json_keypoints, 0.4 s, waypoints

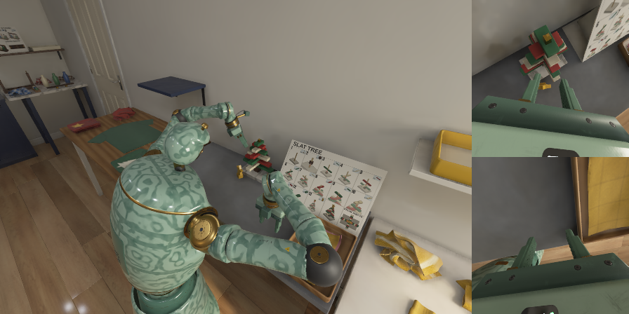R 393 -247 102, 0 0 -100, 21 -98 0, 59. L 581 142 230, 41 -24 -88, -51 -86 0, 39. Base. Camera -44 -625 789, 50 67 -55, 80 -60 -1
{"right": {"points": [393.1, -247.6, 221.7, 384.4, -208.4, 101.9, 401.1, -285.9, 101.5]}, "left": {"points": [532.5, 171.4, 336.3, 566.2, 117.2, 230.6, 595.9, 167.6, 230.4]}, "base": [0.0, 0.0, 0.000]}

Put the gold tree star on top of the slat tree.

{"right": {"points": [393.0, -247.4, 221.8, 384.3, -208.3, 101.9, 401.0, -285.8, 101.6]}, "left": {"points": [534.4, 207.4, 307.2, 539.3, 144.5, 201.0, 588.5, 176.2, 200.7]}}
